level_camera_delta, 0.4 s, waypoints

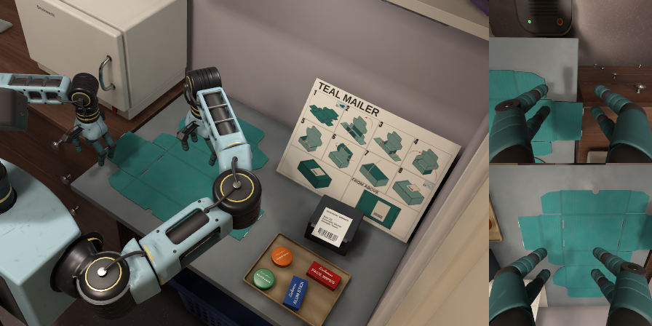R -22 947 892, 2 100 3, -83 0 55, 65, tips 19 -41 131, 19 40 132, -19 40 132, -19 -40 132. L -325 1073 977, 0 100 -1, -83 0 56, 65, tips 19 42 132, 19 -40 132, -19 -40 132, -19 40 132. Base. Camera 1139, 7 74 67, 100 -9 0

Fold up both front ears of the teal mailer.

R601562500504501497508t500497499i500505499m500505499r500495499 L501519500500500500507t500502499i500495499m500495499r500505499 B500500500
